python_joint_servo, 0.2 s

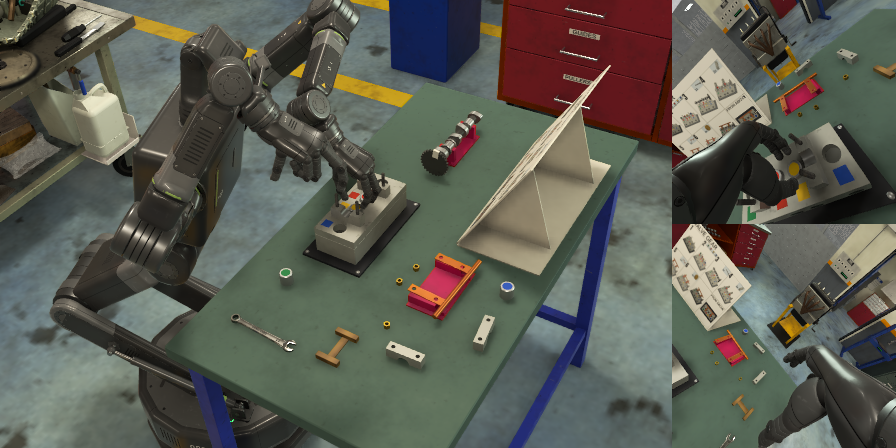R joints 161 52 -90 82 -78 109 -148, 430 -323 1239, 0 0 -100, 100 0 0, 96, tips 15 -12 123, 23 106 124, 6 106 125, -10 40 66, -22 39 60. L joints 142 16 -102 115 87 -71 88, 434 -43 960, 0 0 -100, -97 23 0, 33, tips 14 -22 125, 24 -70 125, 6 -70 125, -10 -41 57, -22 -41 52. Torso joints 151. Camera 797 -1372 2119, -22 71 -67, 97 23 -7
right.servo_j([2.817, 0.913, -1.579, 1.438, -1.369, 1.896, -2.582])
right.gripper.move(0.096)
right.move_thumb(0.015, -0.012, 0.123)
right.move_index(0.023, 0.106, 0.124)
right.move_middle(0.006, 0.106, 0.125)
right.move_ring(-0.010, 0.040, 0.066)
right.move_little(-0.022, 0.039, 0.060)
left.servo_j([2.472, 0.278, -1.773, 2.005, 1.520, -1.238, 1.540])
left.gripper.move(0.033)
left.move_thumb(0.014, -0.022, 0.125)
left.move_index(0.024, -0.070, 0.125)
left.move_middle(0.006, -0.070, 0.125)
left.move_ring(-0.010, -0.041, 0.057)
left.move_little(-0.022, -0.041, 0.052)
torso.move(0.151)

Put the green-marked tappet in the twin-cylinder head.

right.servo_j([2.818, 0.911, -1.578, 1.436, -1.369, 1.898, -2.583])
right.move_middle(0.005, 0.106, 0.125)
right.move_little(-0.021, 0.039, 0.060)
left.servo_j([2.518, 0.322, -1.725, 1.948, 1.612, -1.280, 1.427])
left.gripper.move(0.035)
left.move_thumb(0.014, -0.022, 0.124)
left.move_index(0.024, -0.071, 0.125)
left.move_middle(0.006, -0.072, 0.125)
left.move_ring(-0.010, -0.040, 0.062)
left.move_little(-0.021, -0.040, 0.055)
